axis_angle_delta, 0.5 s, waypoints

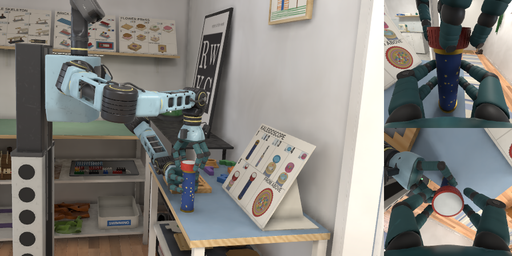R 450 -257 159, 0 0 -100, 72 -70 0, 55, tips 18 -35 130, 19 36 131, -19 36 131, -19 -35 131. L 448 -255 90, 31 -95 -4, -95 -31 0, 35, tips 19 26 130, 19 -25 130, -19 -25 130, -19 26 130. Camera 280 -1559 501, 13 98 -17, 99 -12 5

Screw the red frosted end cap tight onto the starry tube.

right position: 0.0 -0.1 0.0; rotation: 0.00 0.00 1.00 65.6; gripper: 5.5; index: 0.0 0.1 0.0; middle: 0.0 0.0 0.0; ring: 0.0 0.0 0.0
left position: 0.0 0.0 -0.1; rotation: 0.15 0.68 -0.72 0.7; gripper: 2.1; thumb: 0.0 -2.0 -0.7; index: 0.0 3.5 -1.7; middle: 0.0 3.4 -1.6; ring: 0.0 -3.5 -1.7
